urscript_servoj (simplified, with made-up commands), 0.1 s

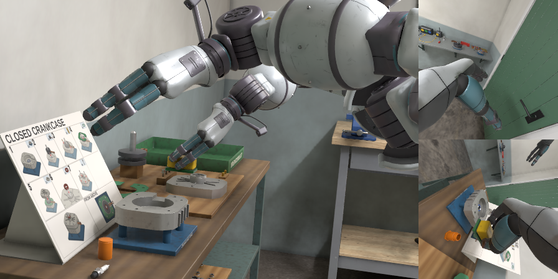R joints 124 61 -103 141 42 -40 -4, 590 -74 1030, 72 0 -70, -1 100 0, 31, tips 23 31 153, 31 82 154, 6 83 154. L joints 79 114 -41 138 50 -79 152, 531 590 1238, 79 5 -61, 9 -100 3, 119, tips 21 14 152, 30 -130 154, 6 -130 154. Torso joints 435. Base. Camera 157 1553 1380, 22 -96 -17, -97 -23 7
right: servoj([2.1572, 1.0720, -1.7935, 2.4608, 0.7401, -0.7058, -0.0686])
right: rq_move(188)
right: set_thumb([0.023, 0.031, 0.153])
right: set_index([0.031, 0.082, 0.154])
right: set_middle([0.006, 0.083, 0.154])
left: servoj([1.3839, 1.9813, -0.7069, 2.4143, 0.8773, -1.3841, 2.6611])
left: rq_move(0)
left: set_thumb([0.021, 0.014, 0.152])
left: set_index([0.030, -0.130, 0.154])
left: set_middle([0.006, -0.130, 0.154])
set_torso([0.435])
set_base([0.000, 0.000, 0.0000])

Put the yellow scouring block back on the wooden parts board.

right: servoj([2.1227, 1.0942, -1.7823, 2.4597, 0.6823, -0.7420, -0.0173])
right: rq_move(219)
right: set_thumb([0.028, 0.072, 0.138])
right: set_index([0.029, 0.058, 0.145])
right: set_middle([0.006, 0.069, 0.149])
left: servoj([1.3833, 1.9803, -0.7058, 2.4152, 0.8771, -1.3861, 2.6615])
left: set_thumb([0.021, 0.013, 0.152])
set_base([0.000, 0.000, -0.0002])
